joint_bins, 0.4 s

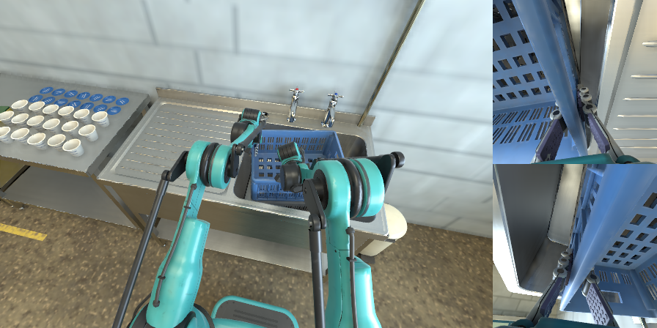R joints -17 51 141 -25 89 96, 627 -114 6, 13 -41 -90, 98 20 5, 9. L joints -2 66 121 0 80 14, 782 148 -7, 18 -1 -98, -20 98 -4, 9. Torso joints 220. Camera 53 17 827, 61 14 -78, 22 -98 0

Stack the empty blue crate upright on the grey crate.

128 128 128 128 128 128 80 128 129 128 128 128 128 78 128
